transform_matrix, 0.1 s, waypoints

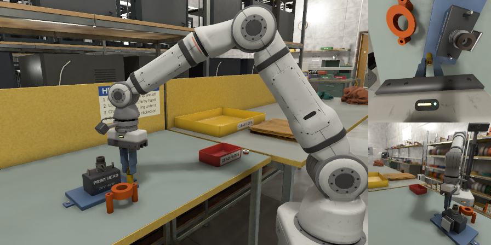R 612 -42 61, 0 0 -100, 94 -33 0, 17. Base. Camera 353 624 358, 13 -97 -22, -99 -13 -1
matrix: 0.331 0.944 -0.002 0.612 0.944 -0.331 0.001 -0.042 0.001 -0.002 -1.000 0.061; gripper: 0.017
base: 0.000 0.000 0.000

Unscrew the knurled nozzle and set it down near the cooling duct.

matrix: 0.331 0.944 0.000 0.611 0.944 -0.331 0.001 -0.042 0.001 -0.001 -1.000 0.058; gripper: 0.030
base: -0.001 0.000 0.000
